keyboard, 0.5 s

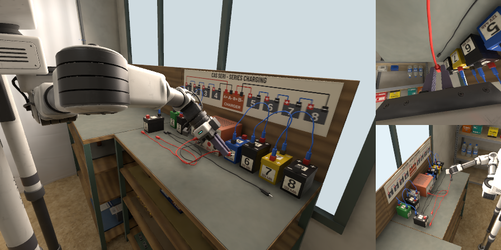R 138 280 537, 67 70 -25, 35 0 94, 13. Base. Camera 410, 1 33 94, 100 -4 0

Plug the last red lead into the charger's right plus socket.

> a31 r16 w72 q19 x13
